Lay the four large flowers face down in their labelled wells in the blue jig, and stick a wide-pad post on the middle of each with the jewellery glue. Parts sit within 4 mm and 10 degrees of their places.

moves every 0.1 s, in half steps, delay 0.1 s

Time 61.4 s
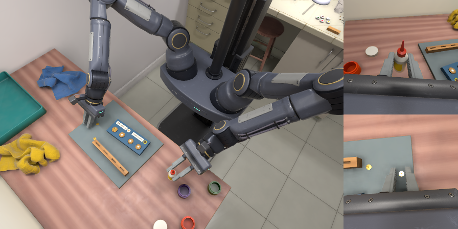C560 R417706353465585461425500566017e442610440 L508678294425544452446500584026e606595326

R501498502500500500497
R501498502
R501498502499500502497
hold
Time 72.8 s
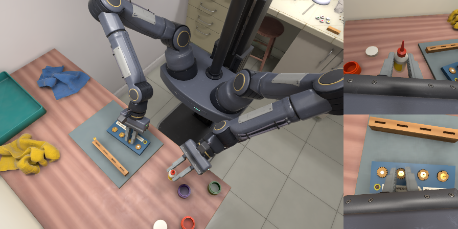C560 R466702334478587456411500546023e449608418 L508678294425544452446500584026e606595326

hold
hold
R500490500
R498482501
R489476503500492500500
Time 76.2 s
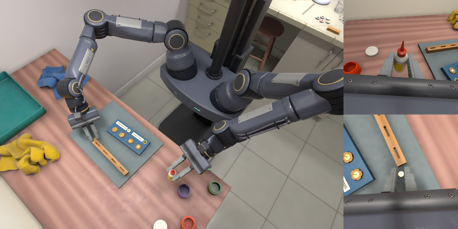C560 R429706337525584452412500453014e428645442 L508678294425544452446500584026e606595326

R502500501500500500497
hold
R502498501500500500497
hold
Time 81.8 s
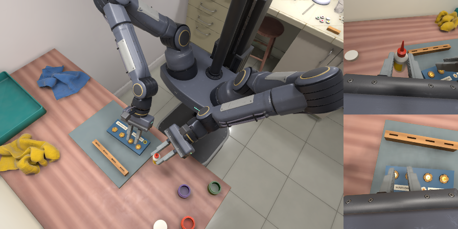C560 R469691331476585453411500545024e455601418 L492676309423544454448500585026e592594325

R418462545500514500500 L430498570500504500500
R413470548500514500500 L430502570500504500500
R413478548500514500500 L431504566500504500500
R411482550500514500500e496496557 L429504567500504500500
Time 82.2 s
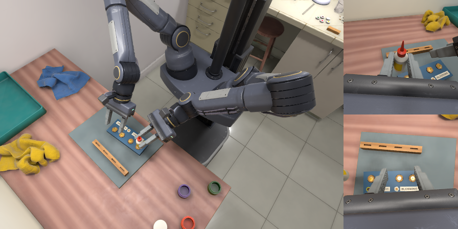C560 R450683341472585456416500554060e455596433 L476676323422545456451500587026e575596323

R413486550500512500500e496500551 L431506568500504500500
R413488550500514500500e498500545 L433508568500504500500
R413492550500514500500 L433510566500504500500
R411496550499512502500 L433512566500504500500
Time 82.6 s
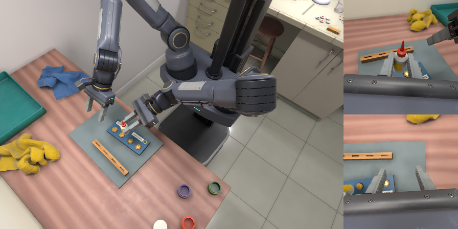C560 R430680352468585459422501562060e455595445 L460678338421545458453500588026e556601325

R413498550499512502500 L433516566500504500500
R411502550500514500500 L433522566500506500500
R416506547500514500500 L434526564
R435508538499512502500 L439534560500504500500
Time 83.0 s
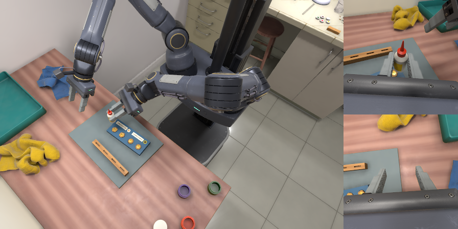C560 R413680362464585462427501569060e453596452 L447682351420546460456500590026e539608332

R454508529499508502500 L445540555500504500500
R477504514 L459538540499504502500
L476530526
L492516512
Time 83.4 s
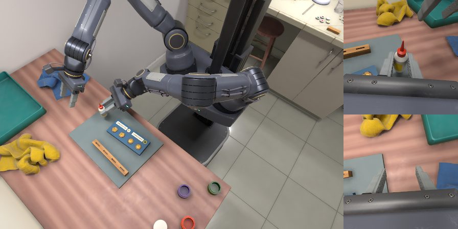C560 R401683368462585464432501573060e452598455 L433692363419545462458501591026e525617339

hold
L502498501
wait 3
R504498499
R505498497
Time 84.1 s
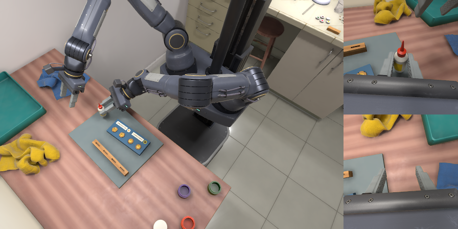C560 R402682368462585464432500573060e452598454 L433693364419545463458500591026e523620340

hold
hold
hold
L502504501
L502512499
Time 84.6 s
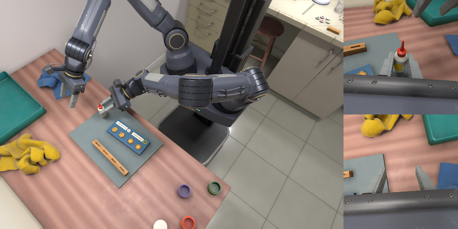C560 R402682367462585464432500573060e452598454 L433693364419545463458500591026e523620340

L502520499
L504524501
L504520501
L502512501
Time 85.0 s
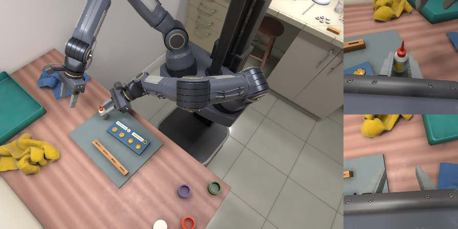C560 R402682367462585464432500573060e452598454 L433697364419545463458500591026e521622340

L502508501501500498500
L502502501501500498520
hold
hold
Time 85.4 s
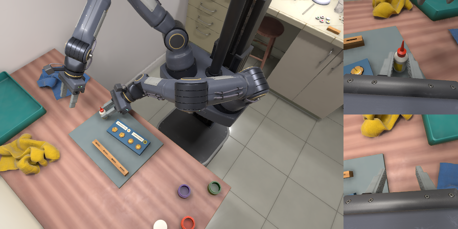C560 R402682367462585464432500573060e452598454 L433700364419546463458501591026e521624340

hold
hold
hold
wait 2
L510494503
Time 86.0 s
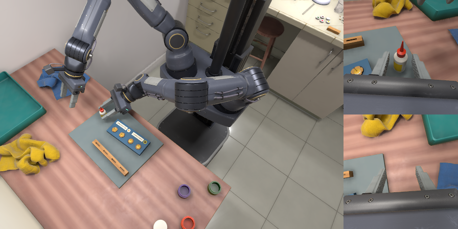C560 R402682367462585464432500573060e452598454 L433699364419546463458501591046e521624340

L517486507
L523478509
L528470512
L530458513504500495500
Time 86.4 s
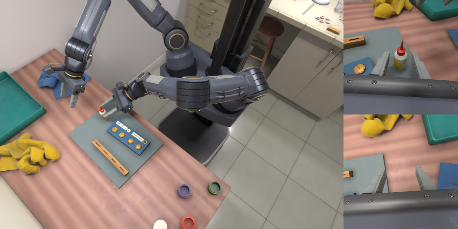C560 R402682367462585464432500573060e452598454 L435697365419546463458500591046e522621340

L528448510506500487500
L533444501509498484500
L542448491509496484500
L556460470511492484500
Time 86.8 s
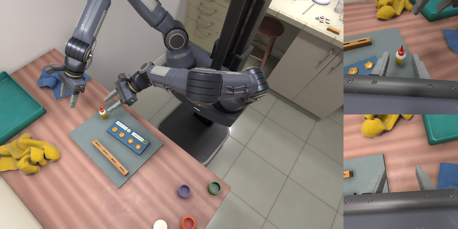C560 R402682367462585464432501573060e452598454 L442687367423554465458500591046e529611339

L567472455511486482500
L574476444511484482500
L574478446509484484500
L576480447509484484500
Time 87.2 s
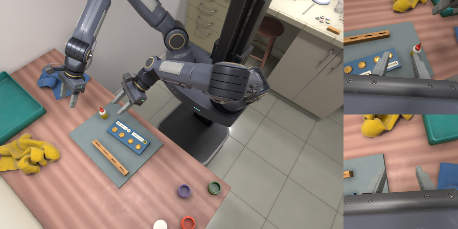C560 R402682367462585464432501573060e452598454 L455680358434566463450499587046e544601334

L576480445511484484500
L577478443511484484500
L574478446511484484500
L560484457508488486500
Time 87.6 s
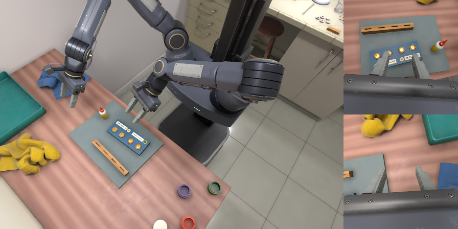C560 R402682367462585464432501573060e452599454 L471675347447575462440499580046e560594331

L541488472505492489500
L523494486
hold
hold
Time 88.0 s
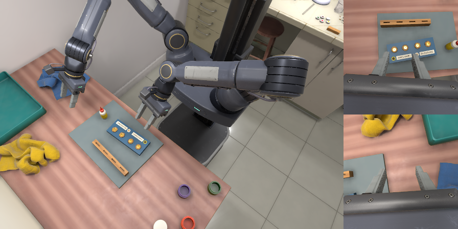C560 R402682367462585464432500573060e452599454 L481673340455581462435500576046e570591331

L502498501
hold
hold
hold
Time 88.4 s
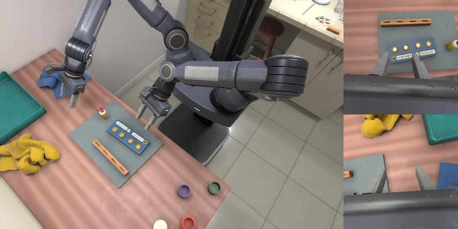C560 R402682367462585464432500573060e452599454 L481673340456581462435500576046e570591331

hold
hold
hold
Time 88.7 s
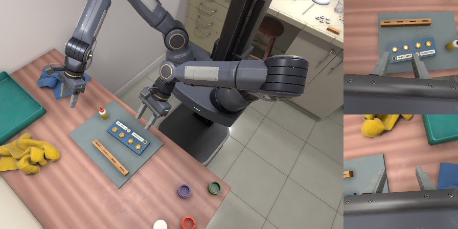C560 R402682367462585464432500573060e452598454 L481673340456581462435500576046e570591331

hold
hold
hold
hold
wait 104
done
